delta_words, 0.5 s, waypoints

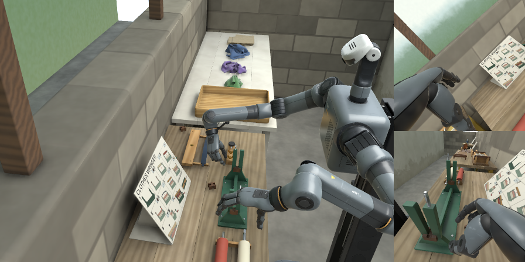R 157 1091 1466, 50 86 -8, -34 11 -93, 25, tips 17 18 123, 26 75 125, 6 44 75, -13 40 67. L 145 751 746, -27 96 11, 88 29 -38, 96, tips 17 13 122, 29 -106 123, 6 -107 125, -18 -107 121. Base. Camera 1225, 1 53 85, 100 -2 0

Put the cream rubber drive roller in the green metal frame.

R right 5 up 22 away 18 cw 4 tipleft 2 close 1t499499500i500502500m500500500r500500499 L right 2 down 25 away 8 tipleft 1 close 5t500492502i499508501m500508500r501508500 B500500500
